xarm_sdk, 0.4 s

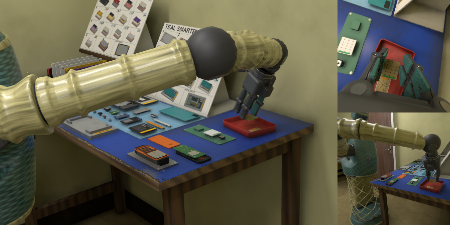R 879 77 64, -13 48 -87, 97 26 0, 37. Base. Camera 61 -1441 645, 32 89 -32, 93 -36 -6
arm.set_servo_cartesian([878.9, 76.8, 64.0, -179.9, -30.0, 104.7])
arm.set_gripper_position(281)
base.move(0.0, 0.0, 0.0)

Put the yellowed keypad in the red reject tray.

arm.set_servo_cartesian([876.9, 76.0, 54.9, -180.0, -30.0, 104.2])
arm.set_gripper_position(246)
base.move(0.1, 0.0, 0.0)
